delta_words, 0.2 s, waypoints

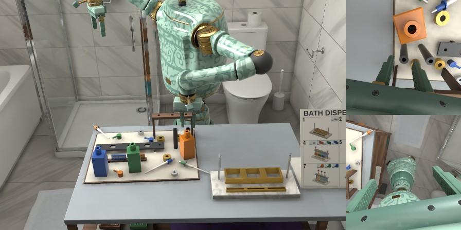R -369 613 1766, 0 100 0, -47 0 88, 110. L 34 903 1377, 0 100 0, -99 0 15, 35. Base. Camera 1032, -2 53 85, 100 3 0

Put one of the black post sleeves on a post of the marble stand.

R near 1 tipaway 0 L down 38 near 2 cw 1 B500500500
